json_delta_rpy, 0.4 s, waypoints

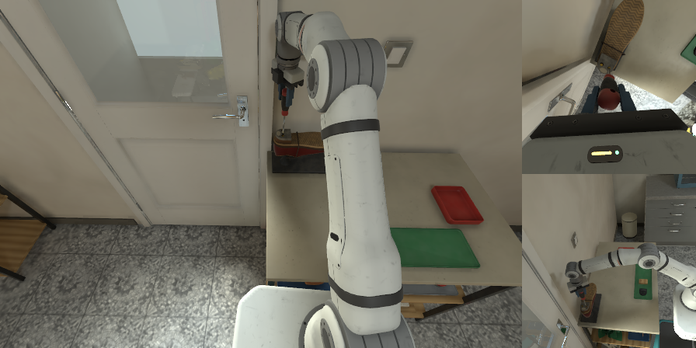R 722 133 346, 4 -1 -100, -82 -58 -3, 33. Base. Head 5 50. Camera -1 156 820, 64 5 -77, 8 -100 0

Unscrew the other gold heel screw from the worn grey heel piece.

{"arm": {"position": {"x": -1.1, "y": -2.3, "z": -5.1}, "rotation": {"roll": -1.6, "pitch": 0.8, "yaw": 57.9}, "grip": 0.21}, "base": {"forward": -0.2, "left": 0.0, "turn_left": 0.0}, "head": {"pan": 0.0, "tilt": -0.2}}
